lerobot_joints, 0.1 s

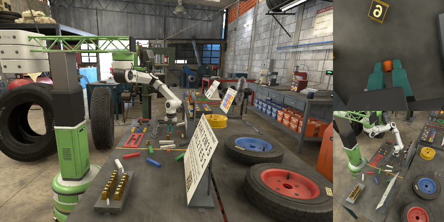R joints -70 84 124 108 -74 -59 54, 662 103 29, -1 -4 -100, -99 14 0, 17. Torso joints 502. Base. Camera 703 -1382 588, -5 97 -25, 100 5 1
{"j1.pos": -69.6, "j2.pos": 83.9, "j3.pos": 123.7, "j4.pos": 108.3, "j5.pos": -74.0, "j6.pos": -59.4, "j7.pos": 53.9, "grip.pos": 18, "t1.pos": 502.0, "forward.pos": 0.0, "left.pos": 0.0, "turn_left.pos": 0.0}

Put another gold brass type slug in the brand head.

{"j1.pos": -74.7, "j2.pos": 81.6, "j3.pos": 123.3, "j4.pos": 104.5, "j5.pos": -82.7, "j6.pos": -55.9, "j7.pos": 66.8, "grip.pos": 0, "t1.pos": 502.0, "forward.pos": 0.0, "left.pos": 0.1, "turn_left.pos": 0.0}
